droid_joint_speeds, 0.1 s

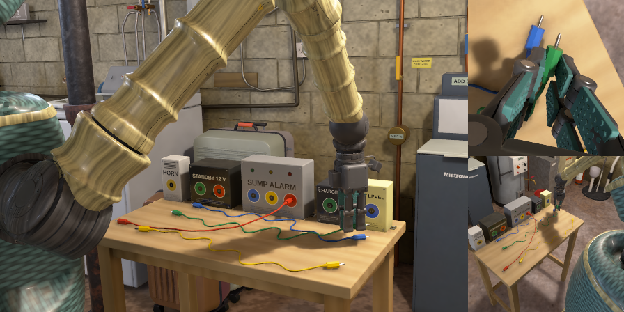R joints 143 21 7 104 -34 -42 56, 742 -325 55, 3 -2 -100, -60 -80 0, 13. Torso joints 521. Camera -329 -994 507, 70 68 -22, 69 -72 -5

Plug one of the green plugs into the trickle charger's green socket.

[-0.04, 0.12, 0.43, 0.09, -0.38, -0.12, -0.99, 1.00, 0.010]
